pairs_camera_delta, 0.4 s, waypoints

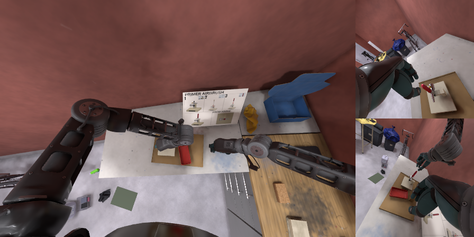R 208 168 685, -1 36 93, -98 -21 7, 21, tips 15 29 124, 23 65 125, 6 65 125, -10 40 66. L -74 150 748, -1 38 93, 98 -16 8, 23, tips 16 -29 123, 24 -68 125, 6 -67 125, -10 -40 65. Base. Head 6 69. Camera 971, 0 -36 -93

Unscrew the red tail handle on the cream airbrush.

R: position x=+0 y=+0 z=+0 rotation rx=+0.0 ry=+0.4 rz=+0.7 grip=-1 thumb thumb_x=+0 thumb_y=+0 thumb_z=+0 index index_x=+0 index_y=+0 index_z=+0 middle middle_x=+0 middle_y=-1 middle_z=-1 ring ring_x=+0 ring_y=+0 ring_z=+0 | L: position x=-2 y=+9 z=+43 rotation rx=+0.0 ry=+0.0 rz=-0.1 grip=+1 thumb thumb_x=-1 thumb_y=+4 thumb_z=+1 index index_x=+0 index_y=-1 index_z=+0 middle middle_x=+0 middle_y=-1 middle_z=+0 ring ring_x=+0 ring_y=+0 ring_z=+0 | base forward=+0 left=+0 turn_left=+0.0 | head pan=+0.2 tilt=-0.1
